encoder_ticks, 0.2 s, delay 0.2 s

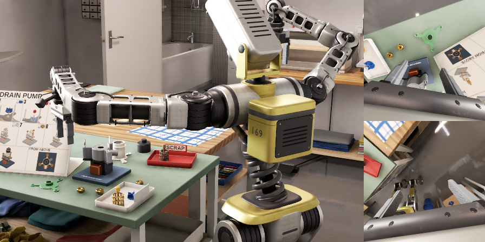R joints 145 62 -113 95 -63 115 -147, 370 -350 360, 0 0 -100, 0 -100 0, 110. L joints 94 65 -86 75 -90 99 102, 478 451 162, -1 0 -100, 100 2 -1, 78. Torso joints 443. Base. Camera -1167 1028 704, 81 -51 -27, -53 -85 0
3699,2757,767,3125,1335,3353,381,110,3122,2782,1071,2898,1021,3170,3204,78,443,0,0,2048

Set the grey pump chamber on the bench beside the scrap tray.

3699,2757,767,3125,1335,3353,381,110,3121,2740,1095,3051,1044,3188,3202,78,443,0,0,2048
